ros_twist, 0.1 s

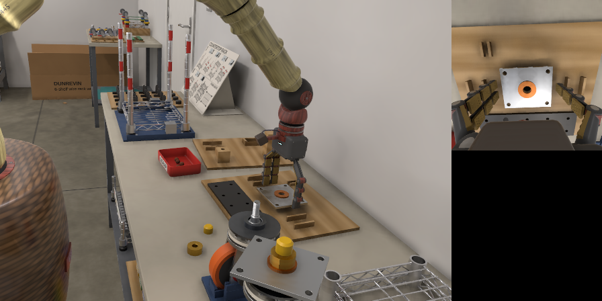R 710 239 28, 0 0 -100, 19 -98 0, 128. Base. Camera 337 -684 542, 20 90 -38, 98 -19 7

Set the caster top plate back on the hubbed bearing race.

twist: {linear: {x: 0.000, y: 0.000, z: 0.000}, angular: {x: 0.00, y: 0.00, z: 0.00}}
gripper: {position: 0.103}
cmd_vel: {linear: {x: 0.000, y: 0.000}, angular: {z: 0.00}}
